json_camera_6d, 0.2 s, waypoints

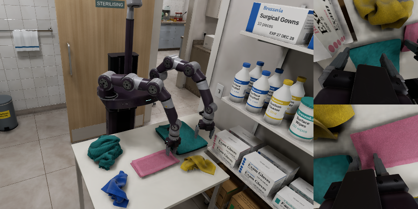R 96 323 1451, -10 88 47, -87 15 -47, 45. L 316 216 1466, -11 86 49, -99 -5 -14, 94. Base. Camera 1815, 10 -87 -48
{"right": {"position": [0.096, 0.323, 1.451], "rotation": [0.486, 0.456, -0.746, -0.868, 0.149, -0.474], "gripper": 0.045}, "left": {"position": [0.316, 0.216, 1.466], "rotation": [0.099, 0.500, -0.860, -0.989, -0.049, -0.143], "gripper": 0.094}, "base": [0.000, 0.000, 0.000]}

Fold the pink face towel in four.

{"right": {"position": [0.095, 0.323, 1.451], "rotation": [0.485, 0.456, -0.746, -0.868, 0.148, -0.474], "gripper": 0.045}, "left": {"position": [0.315, 0.216, 1.467], "rotation": [0.099, 0.500, -0.860, -0.989, -0.050, -0.143], "gripper": 0.094}, "base": [0.001, 0.001, -0.002]}
